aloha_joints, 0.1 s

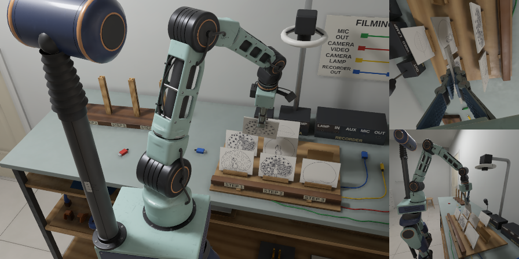R joints 26 19 -10 110 19 44 46, 457 -233 199, 22 6 -97, -97 9 -22, 4. Torso joints 422. Base. Camera -656 -246 1021, 77 18 -61, 18 -98 -5
[0.458, 0.335, -0.169, 1.922, 0.339, 0.768, 0.808, 0.03, 0.422, 0.000, 0.000, 0.000]

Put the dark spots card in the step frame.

[0.331, 0.301, -0.170, 1.911, 0.271, 0.786, 0.981, 0.00, 0.422, 0.000, 0.000, 0.000]
